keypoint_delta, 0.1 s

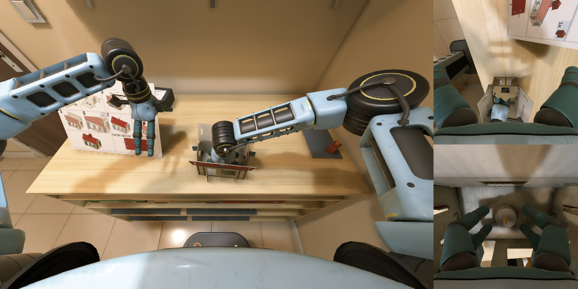R 25 523 290, 2 98 19, 99 0 -10, 51, tips 19 -34 131, 19 34 131, -19 34 132, -19 -34 131. L -195 362 316, 0 100 0, 11 0 99, 112, tips 18 93 114, 19 -93 114, -19 -95 113, -19 95 113. Base. Head 0 54. Camera 552, 0 81 59, 100 0 0

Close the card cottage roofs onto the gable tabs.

R500450500496500500505500499t500498500i500501500m500502500r500499500 L500500500t500501499i500499499m500500500r500500500 B500500500
